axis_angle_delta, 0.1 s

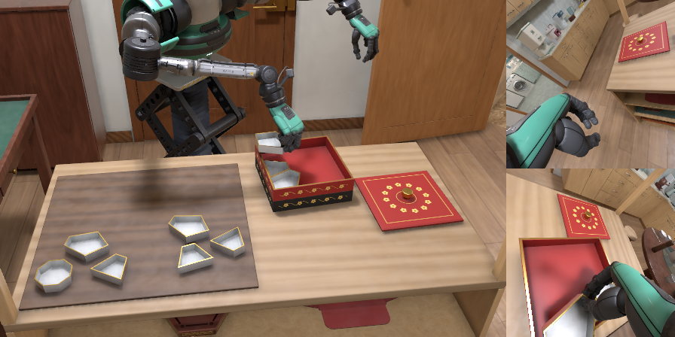R 544 -178 125, -18 -2 -98, 98 3 -18, 0, tips 15 39 124, 24 52 126, 7 52 125, -10 43 56, -22 42 50. L 508 310 220, 0 1 -100, -100 0 0, 13, tips 15 -33 124, 24 -60 125, 7 -61 125, -10 -40 66, -22 -39 60. Base. Camera 1262 -1233 965, -51 63 -59, 78 62 0

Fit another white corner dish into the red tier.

right position: 0.8 2.0 -0.6; rotation: 0.09 -0.11 0.99 3.5; thumb: 0.3 2.1 -0.8; index: -0.3 -1.0 -0.4; middle: -0.2 -0.8 -0.4; ring: 0.0 0.0 0.0; little: 0.1 -0.1 0.1
left position: 0.0 0.0 0.0; gripper: 1.3; thumb: 0.0 0.0 0.0; index: 0.0 0.0 0.0; middle: 0.0 0.0 0.0; ring: 0.0 0.0 0.0; little: 0.1 0.0 0.0
base: 0.0 0.0 0.0
